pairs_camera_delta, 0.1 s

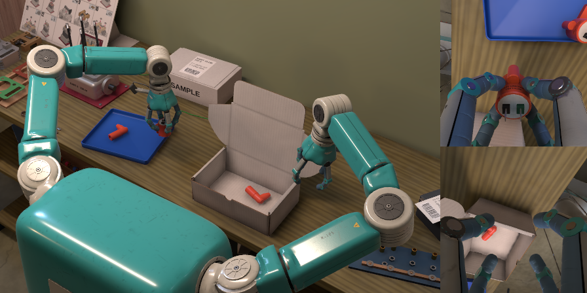R 222 70 1610, -13 70 70, -85 29 -44, 60, tips 0 -37 123, 37 0 123, 0 37 123, -37 0 123. L -160 -61 1885, 2 77 64, -39 -58 71, 29, tips 0 21 123, 21 0 123, 0 -22 123, -21 0 123. Base. Camera 1296, -1 -76 -64

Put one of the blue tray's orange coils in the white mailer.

R: position x=+0 y=+0 z=+0 grip=-1 thumb thumb_x=+0 thumb_y=+0 thumb_z=+0 index index_x=+0 index_y=+0 index_z=+0 middle middle_x=+0 middle_y=-1 middle_z=-1 ring ring_x=+0 ring_y=+0 ring_z=+0 | L: position x=+31 y=+24 z=-38 rotation rx=+0.1 ry=+3.1 rz=+2.6 grip=-15 thumb thumb_x=+0 thumb_y=-19 thumb_z=-9 index index_x=-27 index_y=+0 index_z=-15 middle middle_x=+0 middle_y=+25 middle_z=-13 ring ring_x=+27 ring_y=+0 ring_z=-15 | base forward=+0 left=+0 turn_left=+0.0
